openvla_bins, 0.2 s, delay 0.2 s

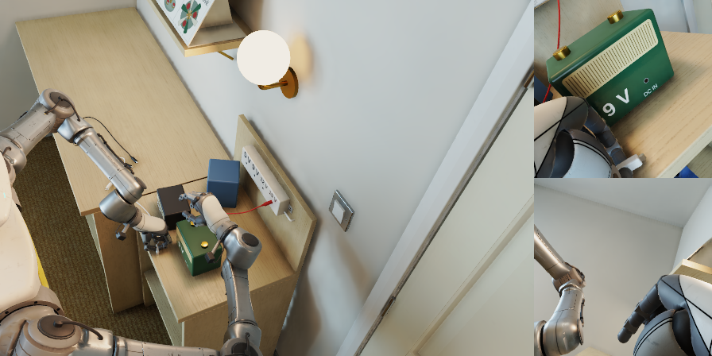R -237 83 1425, -73 -4 68, -17 -96 -23, 15, tips 15 29 134, 16 74 136, 7 47 80, -11 43 71. L -364 234 1636, -10 75 65, -95 12 -28, 0, tips 19 -44 121, 19 -62 122, 7 -47 76, -11 -43 68. Base. Camera 2153, 13 -68 -73

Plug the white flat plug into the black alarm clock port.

127 128 129 132 127 127 37 128 128 128 128 128 128 128 128 128 128 128 128 128 126 126 128 128 128 0 128 129 128 128 128 128 128 128 126 128 127 126 128 128 128
